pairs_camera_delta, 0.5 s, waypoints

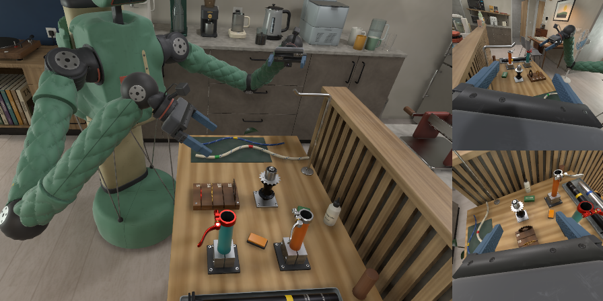R -45 -32 750, 78 54 32, -8 58 -81, 110. L 224 -327 1069, -29 61 -74, -95 -13 27, 110. Camera 1468, 7 -80 -59

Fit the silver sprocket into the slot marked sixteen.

R: position x=+139 y=+59 z=+111 rotation rx=-0.4 ry=+4.6 rz=-3.8 | L: position x=+0 y=+0 z=+0 rotation rx=+0.0 ry=+0.1 rz=-0.1
